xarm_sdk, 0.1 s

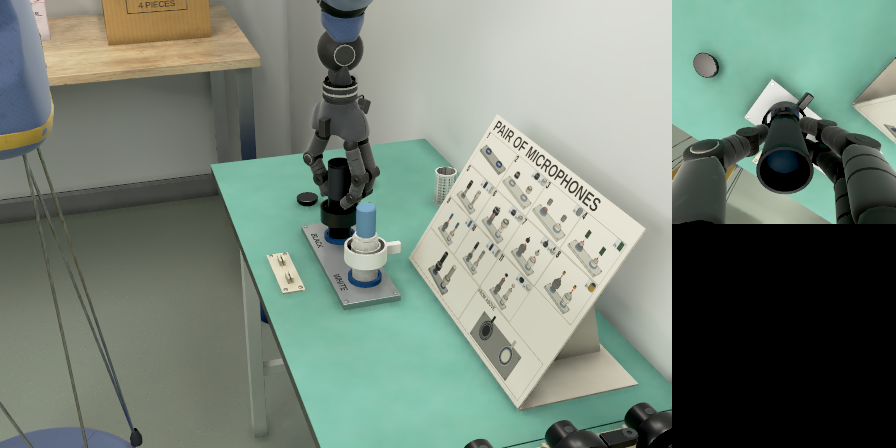R 637 -172 910, -1 1 -100, 49 -87 -1, 36, tips 0 -30 177, 15 28 178, -15 28 178. Base. Camera 137 -1417 1576, 32 82 -48, 93 -37 0
arm.set_servo_cartesian([637.0, -171.8, 909.6, -179.4, 0.2, 29.2])
arm.set_gripper_position(199)
arm.move_thumb(0.0, -30.2, 176.6)
arm.move_index(15.2, 28.3, 178.0)
arm.move_middle(-15.2, 27.8, 178.5)
base.move(0.0, 0.0, 0.0)

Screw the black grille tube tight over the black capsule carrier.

arm.set_servo_cartesian([638.4, -170.9, 909.3, -179.7, 0.5, 5.7])
arm.set_gripper_position(180)
arm.move_thumb(0.0, -28.8, 175.8)
arm.move_index(15.2, 26.8, 177.5)
arm.move_middle(-15.2, 25.6, 178.0)
